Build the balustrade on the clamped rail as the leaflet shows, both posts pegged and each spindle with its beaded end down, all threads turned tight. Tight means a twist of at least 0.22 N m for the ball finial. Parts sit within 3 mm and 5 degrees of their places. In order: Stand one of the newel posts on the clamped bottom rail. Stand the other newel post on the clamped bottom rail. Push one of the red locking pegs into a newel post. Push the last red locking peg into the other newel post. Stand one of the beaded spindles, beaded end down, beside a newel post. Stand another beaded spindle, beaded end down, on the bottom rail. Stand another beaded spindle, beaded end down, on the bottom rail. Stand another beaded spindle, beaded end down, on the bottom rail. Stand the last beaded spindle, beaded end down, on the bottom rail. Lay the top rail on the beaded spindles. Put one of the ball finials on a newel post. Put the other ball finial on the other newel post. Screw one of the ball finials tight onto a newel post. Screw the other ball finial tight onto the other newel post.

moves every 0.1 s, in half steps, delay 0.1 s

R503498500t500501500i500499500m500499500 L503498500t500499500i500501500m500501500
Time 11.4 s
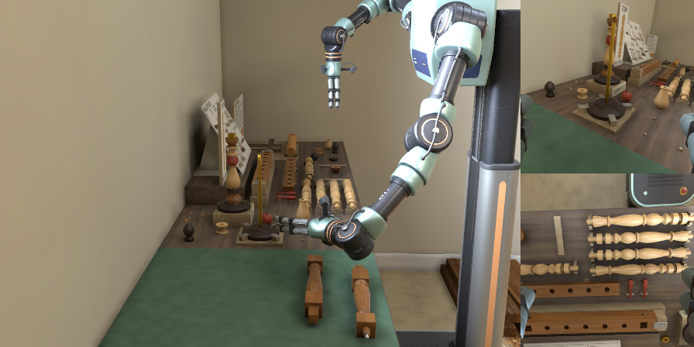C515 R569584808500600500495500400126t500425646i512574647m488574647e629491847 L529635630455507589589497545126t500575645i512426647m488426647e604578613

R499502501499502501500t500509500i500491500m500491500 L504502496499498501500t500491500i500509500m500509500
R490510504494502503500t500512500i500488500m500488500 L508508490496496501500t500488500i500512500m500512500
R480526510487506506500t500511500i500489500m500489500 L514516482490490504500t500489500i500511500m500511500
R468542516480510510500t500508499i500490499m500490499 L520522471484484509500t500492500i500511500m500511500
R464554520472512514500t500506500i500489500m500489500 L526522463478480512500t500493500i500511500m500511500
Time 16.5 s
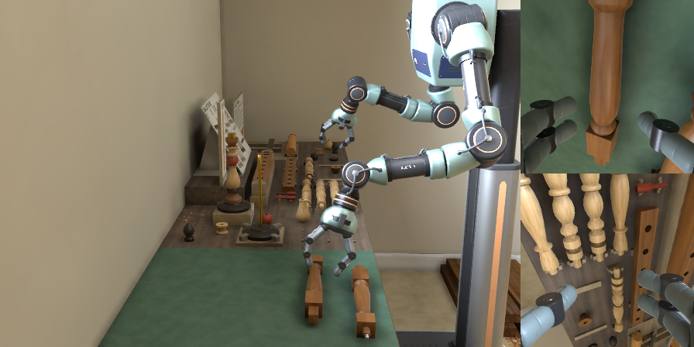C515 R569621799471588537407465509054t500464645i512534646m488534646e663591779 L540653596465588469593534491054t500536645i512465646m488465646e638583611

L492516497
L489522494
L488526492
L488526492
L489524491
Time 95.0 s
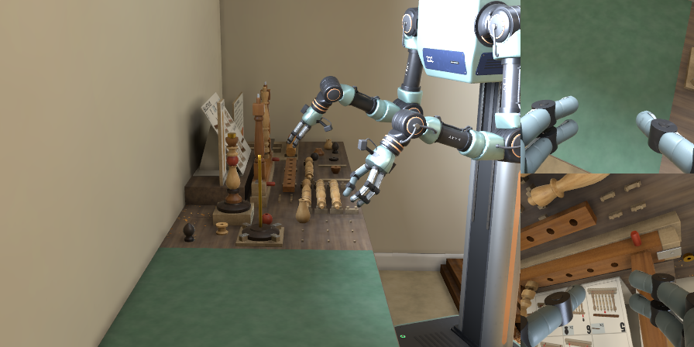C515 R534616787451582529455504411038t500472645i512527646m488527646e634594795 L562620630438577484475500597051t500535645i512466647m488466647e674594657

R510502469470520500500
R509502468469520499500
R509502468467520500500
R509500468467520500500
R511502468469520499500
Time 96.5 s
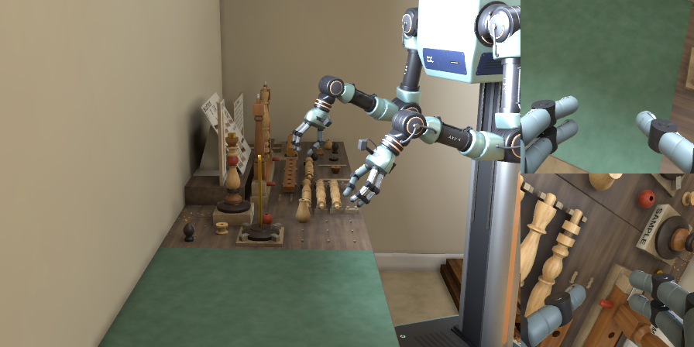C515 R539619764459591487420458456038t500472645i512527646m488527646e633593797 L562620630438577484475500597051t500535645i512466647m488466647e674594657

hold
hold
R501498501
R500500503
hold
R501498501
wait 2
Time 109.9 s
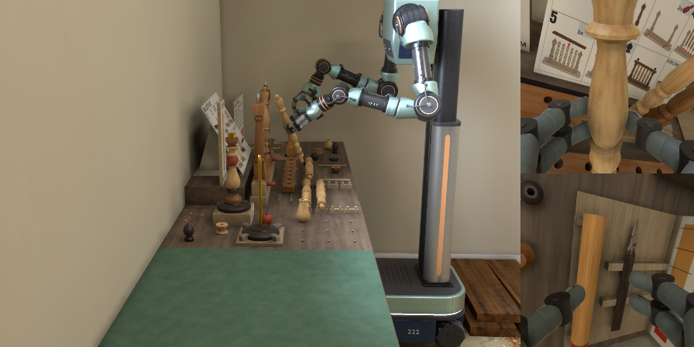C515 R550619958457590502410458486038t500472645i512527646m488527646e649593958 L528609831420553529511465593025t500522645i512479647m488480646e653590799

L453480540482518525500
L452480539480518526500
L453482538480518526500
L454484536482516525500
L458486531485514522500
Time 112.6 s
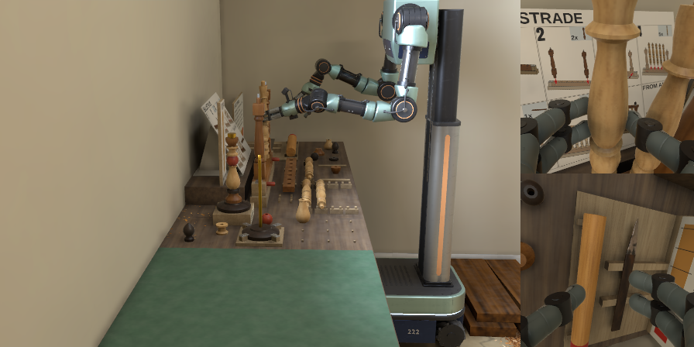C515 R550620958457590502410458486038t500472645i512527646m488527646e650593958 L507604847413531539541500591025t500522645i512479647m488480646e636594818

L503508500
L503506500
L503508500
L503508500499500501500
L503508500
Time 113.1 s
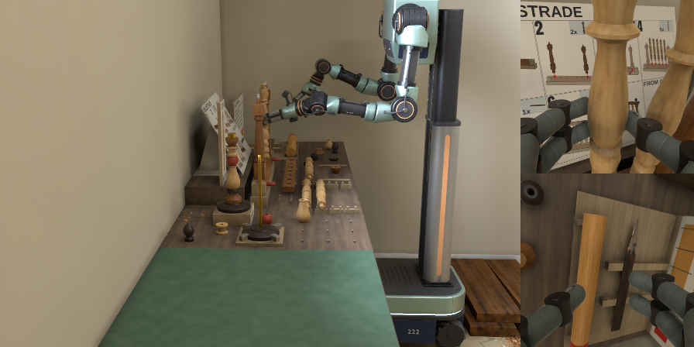C515 R550619958457590502410458486038t500472645i512527646m488527646e650593958 L507607847413531539541500591025t500522645i512479647m488480646e637594818

L503508500
L503508500
L504508502
L504508502
L503508500499498501500
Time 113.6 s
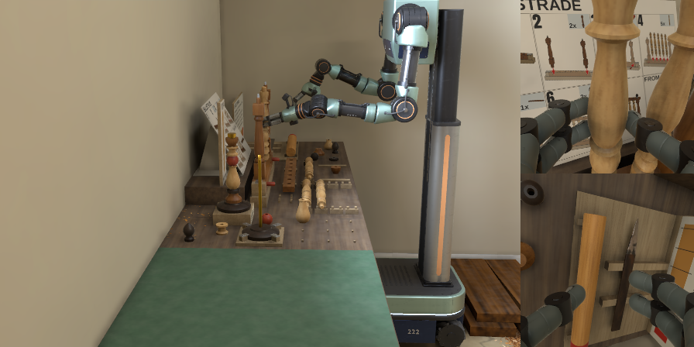C515 R550620958457590502410458486038t500472645i512527646m488527646e650593958 L507610847413530539541501591025t500522645i512479647m488480646e637594819

L503506500
L503504500
L503502500
hold
hold
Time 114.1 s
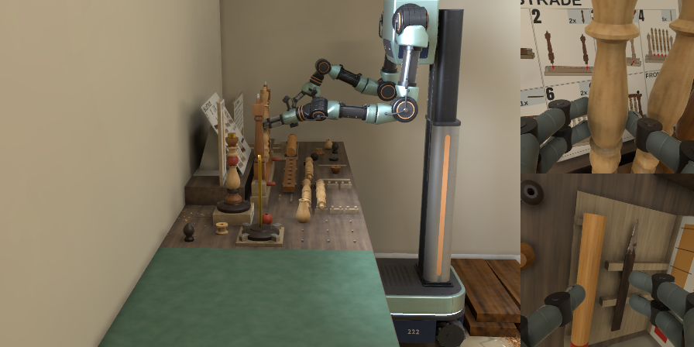C515 R550619958457590502410458486038t500472645i512527646m488527646e650593958 L507612847413530538540502591025t500522645i512479647m488480646e638594819

hold
Lt500481493i500517494m500514495
Lt500493498i500506498m500505498
Lt500501500i500499500m500499500
Lt500502500i500498500m500498500
Lt500503500i500497500m500497500
Lt500504500i500496500m500496500
Lt500505500i500495500m500495500
Lt500503500i500497500
Lt500501500
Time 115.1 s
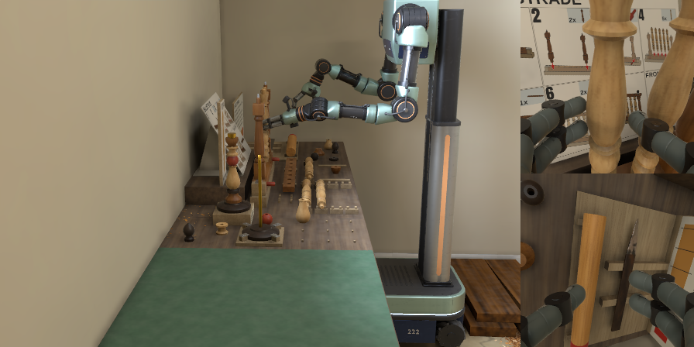C515 R550620958457590502410458486038t500472645i512527646m488527646e650593958 L507612847413530538540502591037t500528645i512473647m488474647e638594819

hold
Li500500499
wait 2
L506496497
L514494495
L527490488
L540486482501500499500
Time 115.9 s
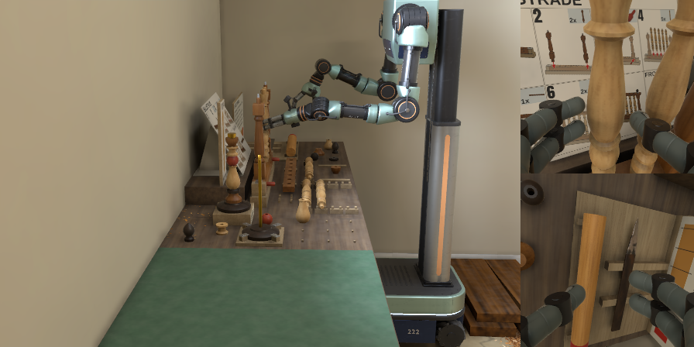C515 R550620958458591502410458486038t500472645i512527646m488527646e650593958 L509611847413530538540501591039t500529645i512472646m488473647e639594819

L546490474504496496500
L547498468509492492500t500501500i500499500m500499500
L541508462513486485500
L536516459519482480500
L533520459521482478500
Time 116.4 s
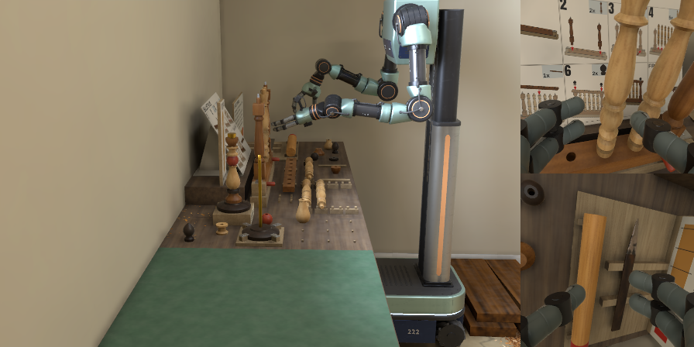C515 R550619958457590502410458486038t500472645i512527646m488527646e650593958 L520612838413535534533491594040t500529645i512472646m488472647e650593811

L534520458521480478500
L533520459521480478500
L533520459522480477500
L533520456522478477500
L535520455522478477500
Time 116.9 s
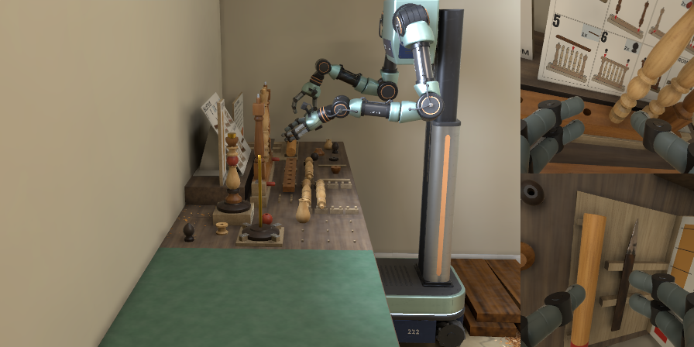C515 R550619958457590502410458486038t500472645i512527646m488527646e649593958 L529618826416548527511467594040t500530645i512472646m488472647e656590799

L534520458519480477500
L534520458519480477500
L534518458522478477500
L534518458522478477500
L533520456519480477500
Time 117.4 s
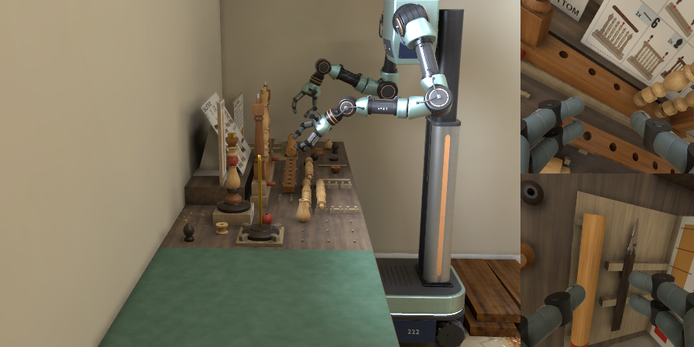C515 R550619958457590502410458486038t500472645i512527646m488527646e649593958 L538624814424561522483449585040t500530645i512472646m488472647e660583785

L532520458519480477500
L532522458521478475500
L530522459521478478500
L530524459521480478500
L530524459519480477500
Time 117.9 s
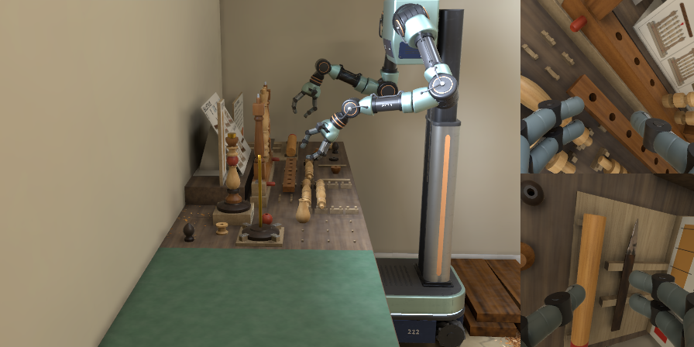C515 R550619958457590502410458486038t500472645i512527646m488527646e649593958 L546631802434573520456441568040t500530645i512472646m488472647e659572770

L530526456519480477500
L529526457521478478500
L526528457521478478500
L526530457519478477500
L525530459521480478500
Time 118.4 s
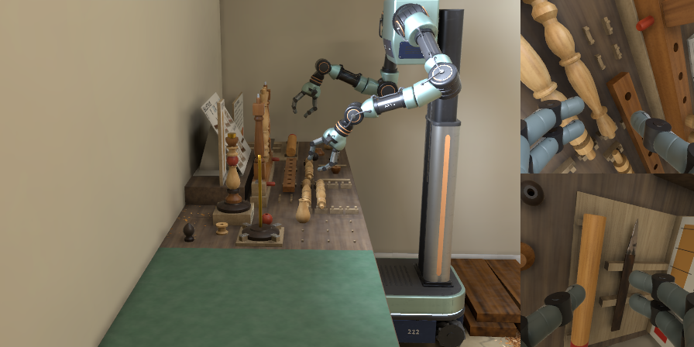C515 R550619958457590502410458486038t500472645i512527646m488527646e649593958 L554639790447581524432442545040t500530645i512472646m488472647e657562761

L523532460521480478500
L520536457521478478500
L519538458521478478500
L517536463519480480500
L514534465516482482500
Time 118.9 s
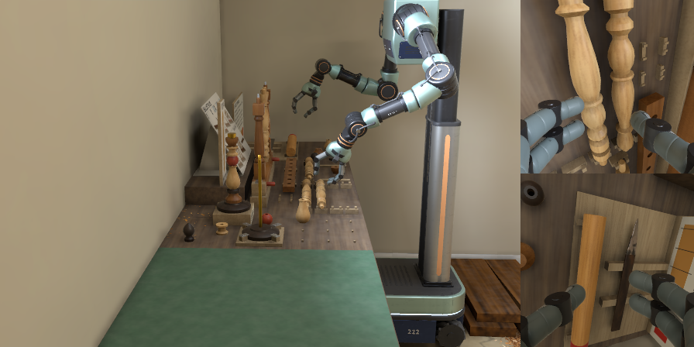C515 R550619958457590502410458486038t500472645i512527646m488527646e649593958 L559649779459586531414452518040t500530645i512472646m488472647e654561760

L509524478510488488500
L506514486506492492500
L506508495
L503500500
L501496501500500500500
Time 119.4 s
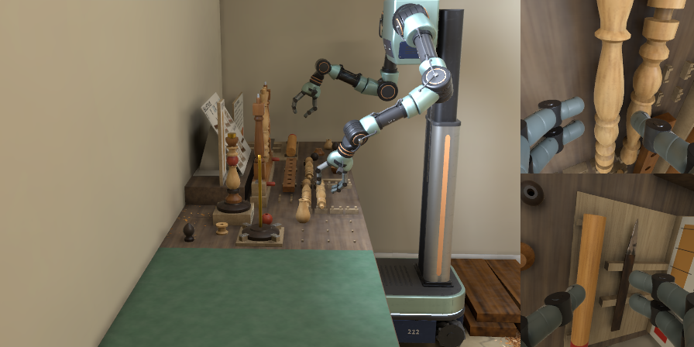C515 R550619958457590502410458486038t500472645i512527646m488527646e649593958 L561655774464587534409459507040t500530645i512472646m488472647e651565762

hold
hold
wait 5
L500502503
L497508506
L494514508
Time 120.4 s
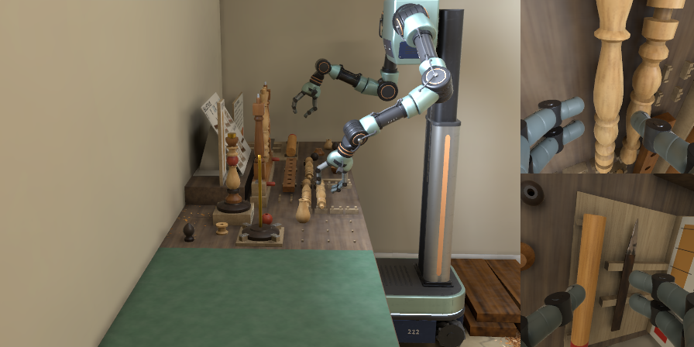C515 R550619958457590502410458486038t500472645i512527646m488527646e649593958 L561655774464587534409459507040t500530645i512472646m488472647e651565763

L491520508499498499500
L490522509
L491522511
L492520510
L493518507t500496500i500504500m500504500
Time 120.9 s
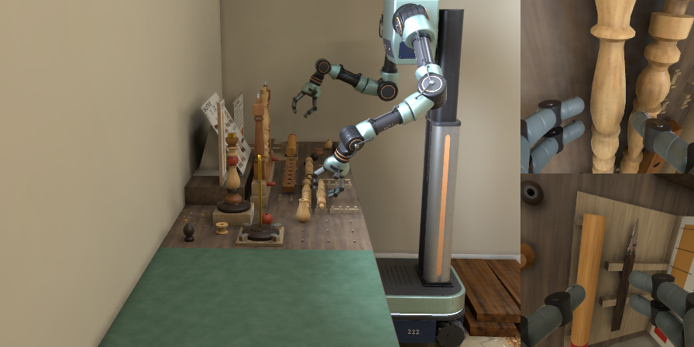C515 R550619958457590502410458486038t500472645i512527646m488527646e649593958 L558660777464587534409460507040t500530645i512472646m488472647e649572768

L495514507t500495500m500505500
L497508506t500495500i500504500m500505500
Lt500495500i500504500m500505500
Lt500495500i500504500m500505500
Lt500501500i500504500m500505500
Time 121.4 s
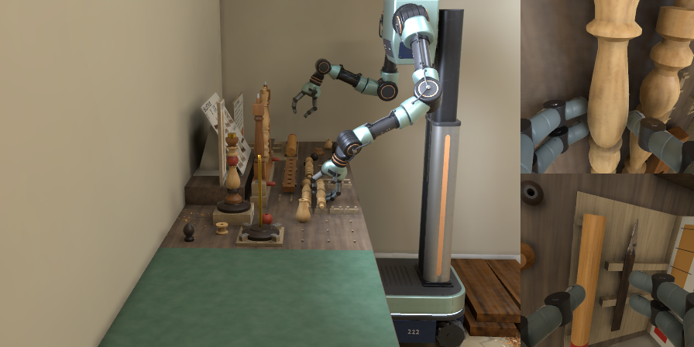C515 R550619958457590502410458486038t500472645i512527646m488527646e649593958 L557664778464587534409460506030t500524645i512476646m488477647e646575772

Lt500496499i500502500m500503499
Lt500486495i500509497m500510497
Lt500475490i500515495m500516494
Lt500474488i500518493m500519492
Li500519493m500520492
Lt500475489
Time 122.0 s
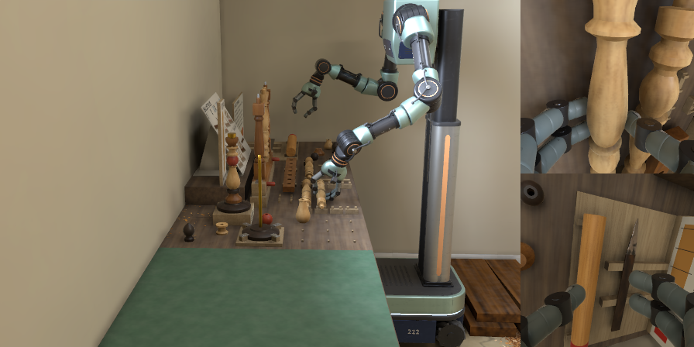C515 R550619958458591502410458486038t500472645i512527646m488527646e649593958 L557664778464587534409460507025t500521645i512478646m488480646e646575772

L503490500
L503482500499500501500
L501470504497502503500
L498458510494504505500
L492448518491510511500
L487446528487516515500
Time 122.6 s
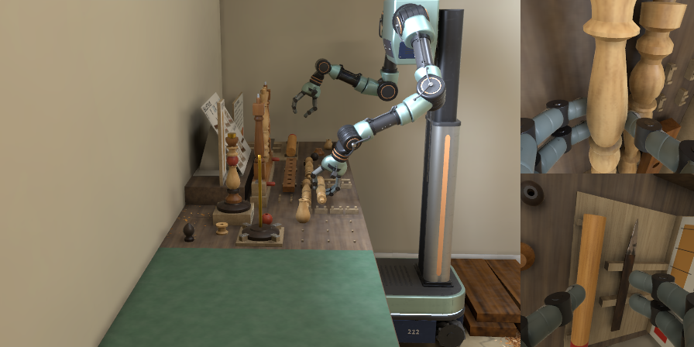C515 R550619958457590502410458486038t500472645i512527646m488527646e649593958 L556658779463587532410458509025t500521645i512478646m488480646e649572769

L484444533482520516500
L480442537479520519500
L480442537478522520500
L481444539478522520500
L480444537479522519500
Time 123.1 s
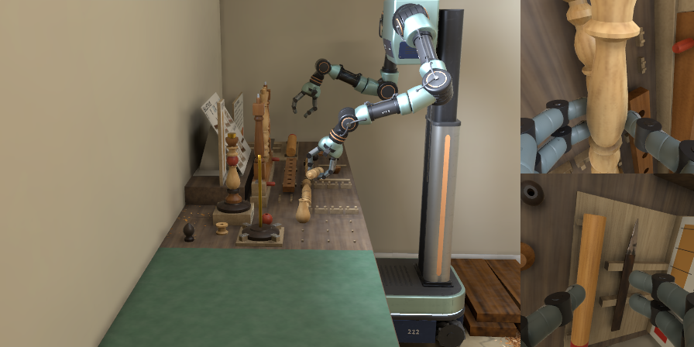C515 R550619958458591502410458486038t500472645i512527646m488527646e649593958 L551644787454585525421448532025t500521645i512478646m488480646e653567764

L478444539478522520500
L477446537478520520500
L477448537478520520500
L476448539478520520500
L476450539479520522500
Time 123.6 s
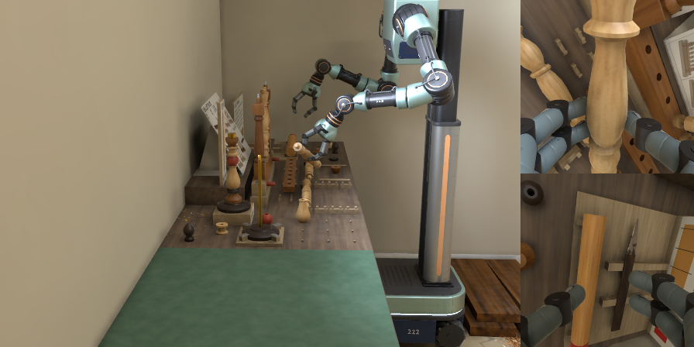C515 R550619958457590502410458486038t500472645i512527646m488527646e649593958 L545629797443580517440445558025t500521645i512478646m488480646e653568765

L474452537479522522500
L471454537478522520500
L471456537478520520500
L470458538476520522500
L469462537479518522500
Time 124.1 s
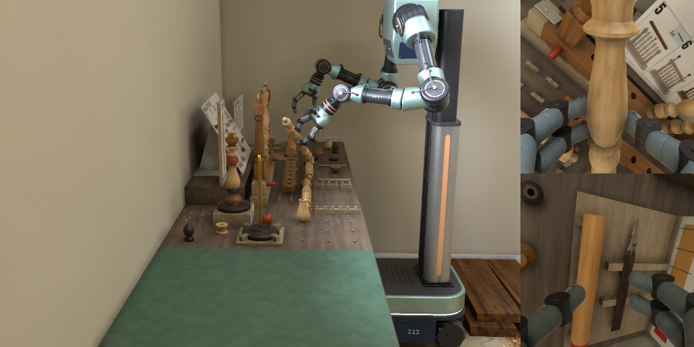C515 R550619958457590502410458486038t500472645i512527646m488527646e649593958 L536617807431571514465449579025t500521645i512478646m488480646e653576774

L469464537479518522500
L467466535478520523500
L464470535478520523500
L463474534479518522500
L463476534478518523500
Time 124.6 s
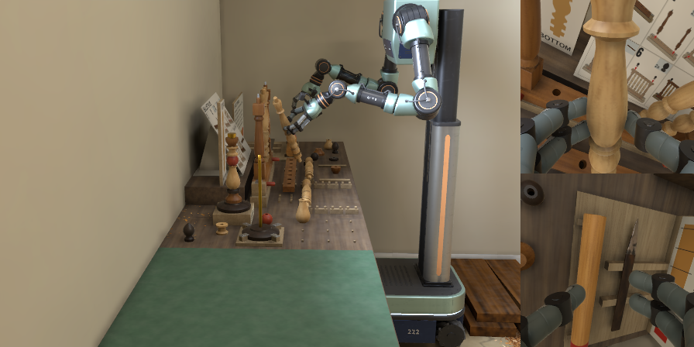C515 R550619958457590502410458486038t500472645i512527646m488527646e649593958 L527608817420558515490463592025t500521645i512478646m488480646e650586789

L462480535478518523500
L460484534478518523500
L457486533479518525500
L459490532479518525500
L460494531481516523500
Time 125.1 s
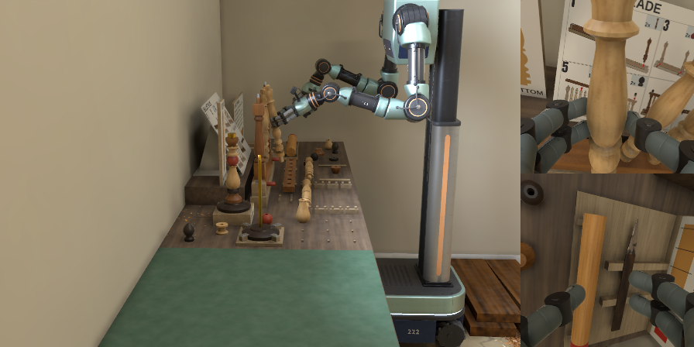C515 R550619958457590502410458486038t500472645i512527646m488527646e649593958 L515603826412543518512482598025t500521645i512478646m488480646e644592804

L466496525484514520500
L475496517487510515500
L485496511492506510500
L494498505497504506500
hold
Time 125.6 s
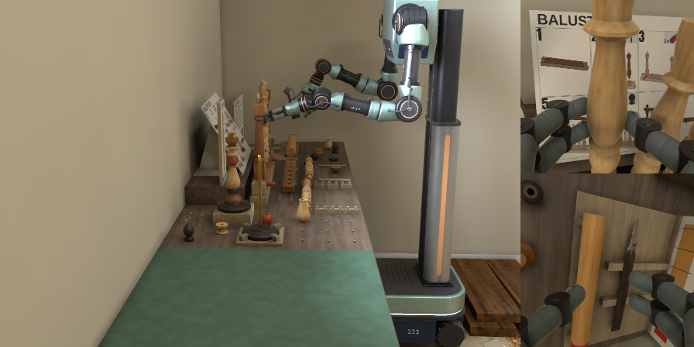C515 R550620958458591502410458486038t500472645i512527646m488527646e650593958 L506602832408531523524499597025t500521645i512478646m488480646e639593811

hold
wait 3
L503500500
L503502497t500476490i500520493
L502504496
L503506494
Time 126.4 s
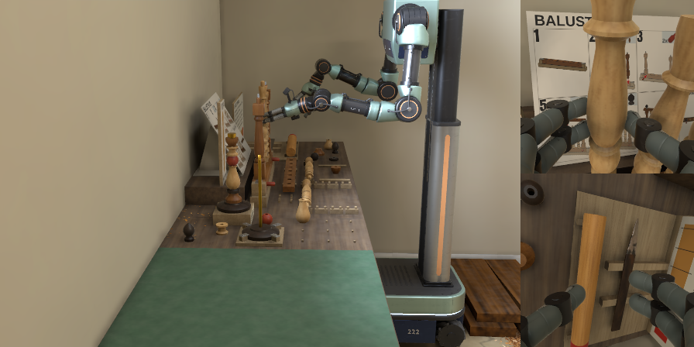C515 R550620958457590502410458486038t500472645i512527646m488527646e650593958 L506603832408530524525500597025t500521645i512478646m488480646e639593811

L503508497
L503508497
L503508500
L503508500
L501506501
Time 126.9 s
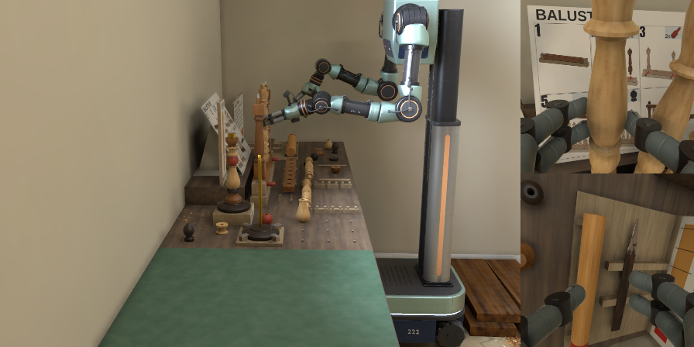C515 R550619958457590502410458486038t500472645i512527646m488527646e650593958 L506605832408531524525500597025t500521645i512478646m488480646e639593810

L501508501499500499500
L503508500
L503508500
L501508501499500501500
L503506503
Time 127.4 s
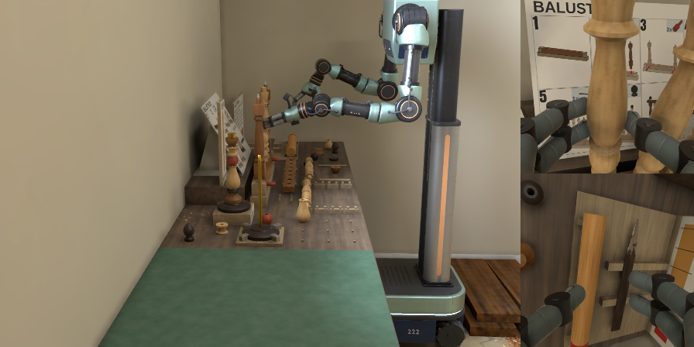C515 R550620958457590502410458486038t500472645i512527646m488527646e650593958 L506608832408531524525500597025t500521645i512478646m488480646e639593811

L503506503
L501508501499498499500
L501508501
L501508501
L503506500
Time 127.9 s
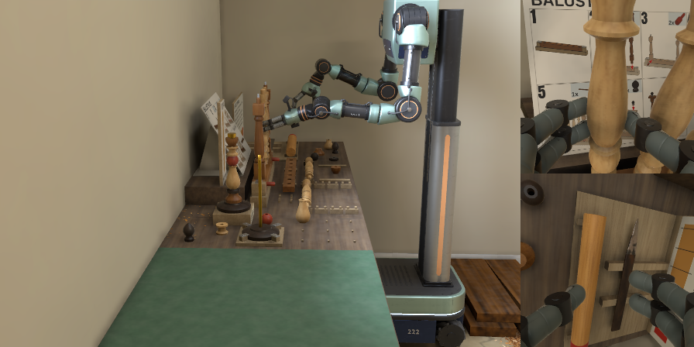C515 R550619958457590502410458486038t500472645i512527646m488527646e650593958 L506611832408532523524501597025t500521645i512478646m488480646e639594813

L503502500
L503500500
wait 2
Lt500482493i500515495m500515495
Lt500494498i500505498m500505498
Lt500501500i500499500m500499500
Lt500502500i500498500m500498500
Lt500503500i500497500m500497500
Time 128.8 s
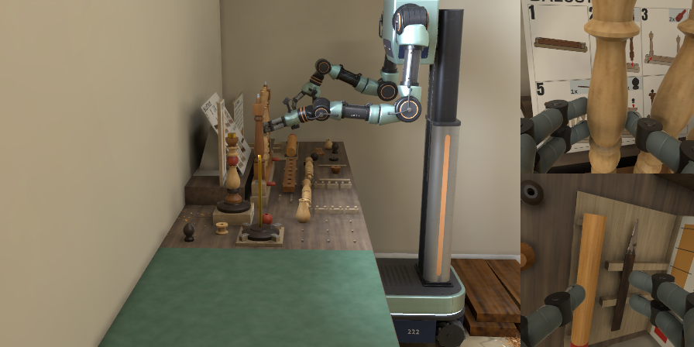C515 R550619958457590502410458486038t500472645i512527646m488527646e650593958 L506612832408532523524501597028t500523645i512477646m488478647e639594813

Lt500504500i500496500m500496500
hold
Li500499500m500497500
Lt500501500m500498500
Lt500501500i500500501
Li500499500m500499500
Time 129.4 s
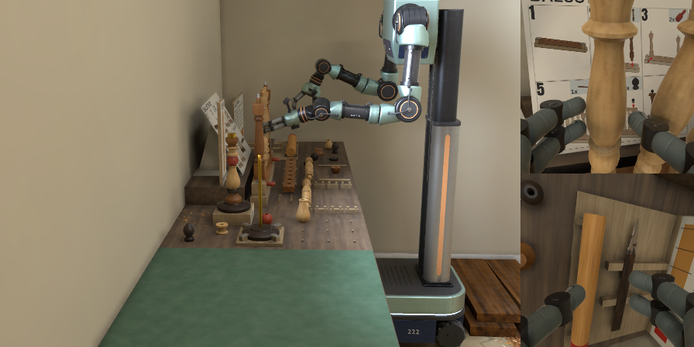C515 R550620958457590502410458486038t500472645i512527646m488527646e650593958 L506612832408532523524501597037t500527645i512473646m488473647e639594813

L507498499t500501500
L513496496
L527490494
L539486492499502501500
L544490486494504497500
L545494481490506495500t500501500i500499500m500499500
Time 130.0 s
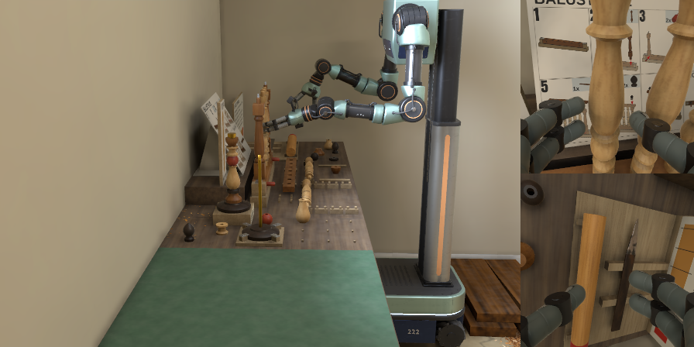C515 R550620958457590502410458486038t500472645i512527646m488527646e650593958 L511611831408532523525502597038t500528645i512472646m488473647e644593810

L538506479485510492500
L531516477478514488500
L524522476474516486500m500499500
L524524476472516485500
L524524476472516485500
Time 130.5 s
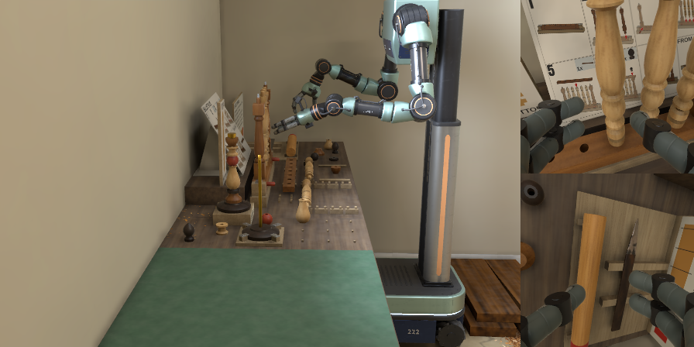C515 R550619958457590502410458486038t500472645i512527646m488527646e649593958 L520614825414544526535515592040t500529645i512471646m488472647e649590799

L524524476472518485500
L524526476472518485500
L524526476472516485500
L524524476472516485500
L522524477471518483500
